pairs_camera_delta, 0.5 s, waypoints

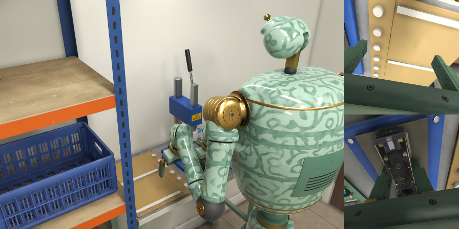R 143 240 1484, -14 76 64, -82 27 -50, 34. L 5 229 1329, -14 74 66, -83 28 -49, 110. Base. Camera 930, 0 -88 -47

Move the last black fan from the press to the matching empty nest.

R: position x=+11 y=-16 z=-9 rotation rx=+0.0 ry=-0.1 rz=+0.1 grip=-6 | L: grip=+1 | base forward=+0 left=+0 turn_left=+0.0
